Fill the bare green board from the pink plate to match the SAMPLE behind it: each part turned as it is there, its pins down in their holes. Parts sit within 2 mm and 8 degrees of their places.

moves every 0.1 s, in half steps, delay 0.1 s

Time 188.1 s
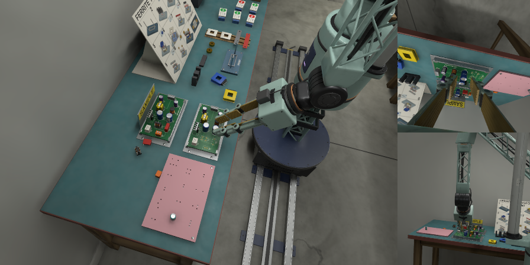C557 R533672374433573513482501402045e595493371

R427482445498508494500
R413496435498510492500
R413502433496510492500
R415508433496510494500
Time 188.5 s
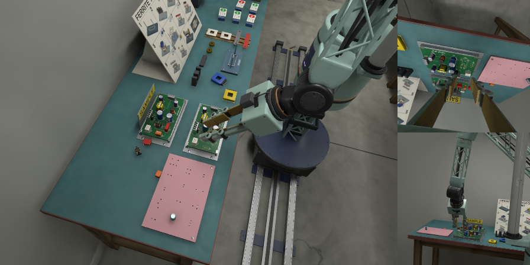C557 R519667364437576516476501403046e592490376

R413514437496510494500
R413518435496508494500
R413522437494508494500
R415526437494508496500
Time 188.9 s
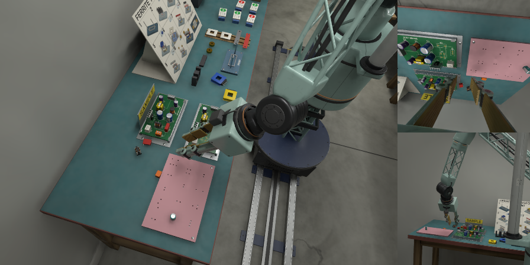C557 R502670351444580520468502405046e584497375

R419532441494506496500
R433532451496504498500
R448532467496502500500
R470524480496500502500
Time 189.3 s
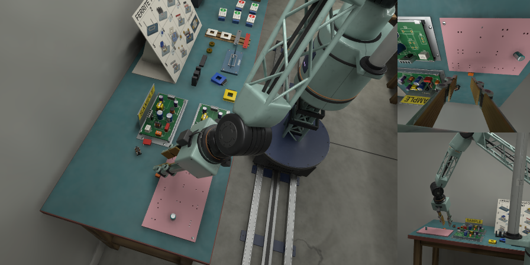C557 R486676339449583523462502408046e575510372

R486520492
R496510498
R500506500
hold
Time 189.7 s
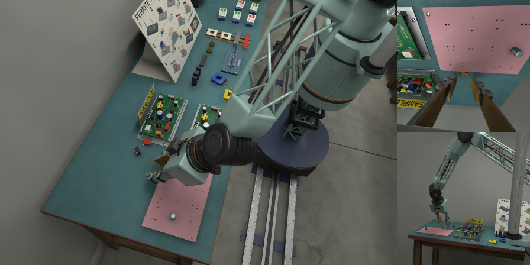C557 R482679336449583522461501408046e572515370

hold
hold
R500508500500502500484
R498516500
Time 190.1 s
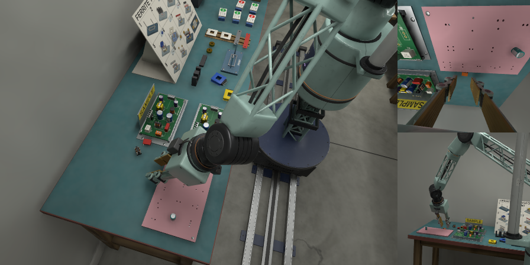C557 R482680336449583521462500408046e572514370

R498522500
R500518500
R502512500
R500508500
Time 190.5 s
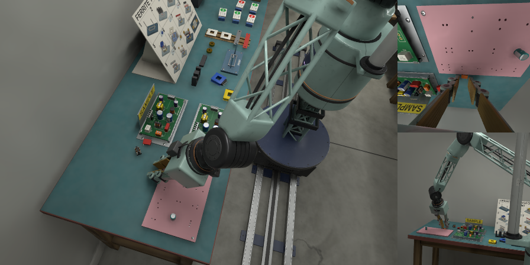C557 R482683336449583522461500408030e571517369

R500504500
hold
R500500500500500500470
R500500500
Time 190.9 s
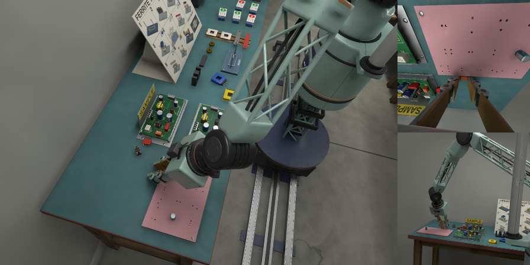C557 R482684336449583522461500408029e571518369

hold
hold
hold
hold
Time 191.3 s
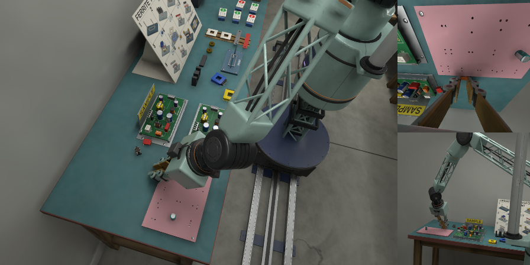C557 R482684336449583522461500408019e571518369

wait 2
R500484500
R502470500500498502500
R516462504502486504500
R530470506504474508500
R542480507506466508500
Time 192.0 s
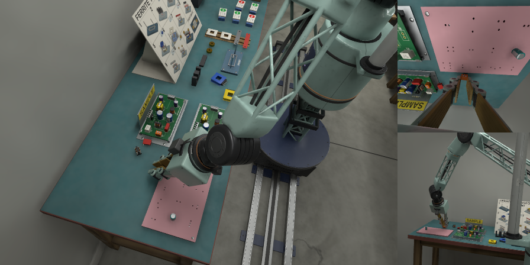C557 R483680336447583520464500407019e573514370

R546488507506464506500
R544496509506464502500
R544498509502464498500
R546502509500462494500
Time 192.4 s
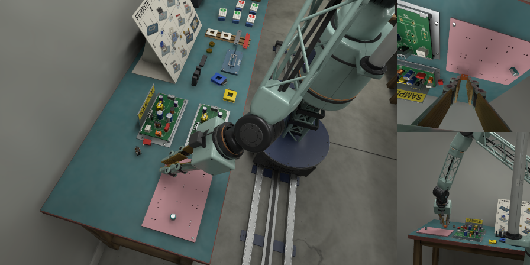C557 R492677338439579508489502401019e579505372

R546506511498464492500
R542510511498468490500
R532510510498476490500
R522512506500482492500
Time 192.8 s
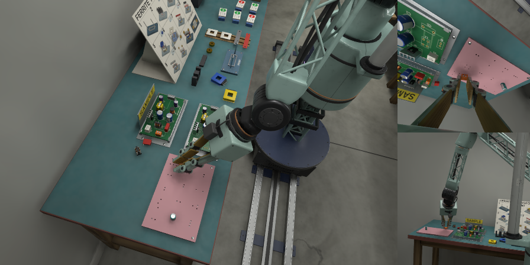C557 R501677340441581493514501401019e579499377

R514514504500488492500
R506516502
R502514500
R500512498500498500500
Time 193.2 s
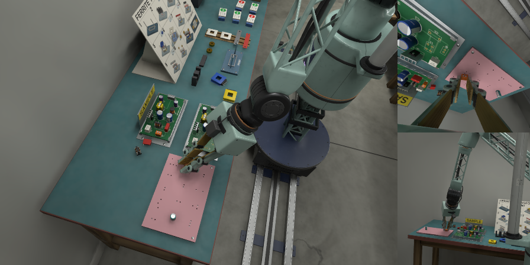C557 R505680341446583487523500403019e577498380

R498508500
R500504500
hold
hold
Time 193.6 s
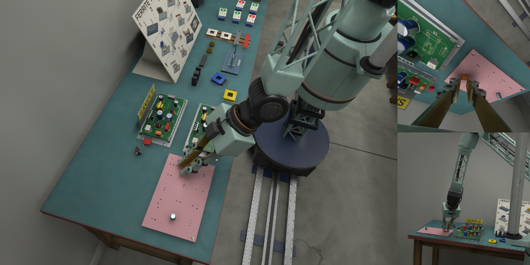C557 R505682341446583487524500403019e576500379

hold
R500500500500500500510
R500500500500500500507
hold
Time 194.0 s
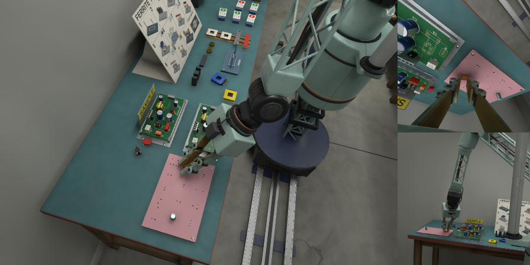C557 R505682340446583487524500403023e576500379

hold
hold
hold
R500486500500500500520
R500472500500500502500
